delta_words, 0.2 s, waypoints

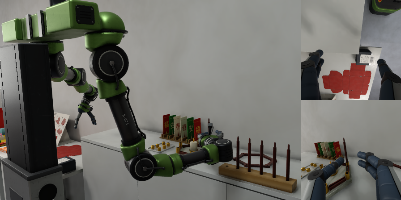R 282 363 1326, 32 -2 95, 95 1 -32, 32, tips 0 -25 145, 12 24 147, -12 24 147. L -463 423 1909, 0 100 0, -71 0 -71, 126, tips 0 75 145, 12 -74 147, -12 -74 147. Base. Camera 509, 0 14 99, 100 3 0

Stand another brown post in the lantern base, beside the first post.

R down 11 near 84 ccw 2 close 1t500501500i500499500m500500500 L right 0 B500500500
